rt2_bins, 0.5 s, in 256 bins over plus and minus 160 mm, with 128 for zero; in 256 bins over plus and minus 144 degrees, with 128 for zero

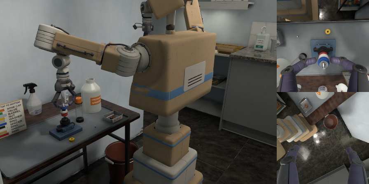R 356 -255 401, 0 0 -100, 79 -61 0, 126, tips 0 -74 146, 0 74 147. L 416 308 160, 0 0 -100, -1 100 0, 32, tips 0 25 131, 0 -23 131. Base. Camera -536 884 645, 60 -72 -35, -76 -64 2

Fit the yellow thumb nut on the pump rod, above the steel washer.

0 128 128 128 128 128 128 0 128 128 128 128 128 128 81 146 65 128 128 142 187 128 128 128 128 128 128 128 128 128
